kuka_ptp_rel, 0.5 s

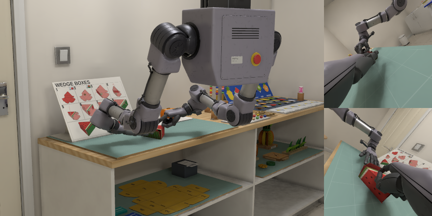R joints 19 2 88 58 -81 -66, 548 -101 835, 14 39 -91, 31 86 41, 0, tips 32 78 95, 27 111 121, 5 41 64, -11 37 59, -27 36 54. L joints 25 0 73 59 -92 -84, 521 84 791, 3 -37 -93, -1 93 -37, 30, tips 56 -104 74, 30 -143 97, 5 -154 101, -20 -145 98, -44 -122 85. Torso joints 453. Base. Camera -1164 1035 1297, 83 -54 -17, -54 -84 0

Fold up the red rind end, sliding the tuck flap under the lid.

L: PTP_REL {A1 -6.71, A2 -1.24, A3 11.09, A4 -2.66, A5 9.87, A6 -6.79}
L: GRIP(30.3)
L: SET_middle({middle_x 0.0, middle_y 1.0, middle_z 0.8})
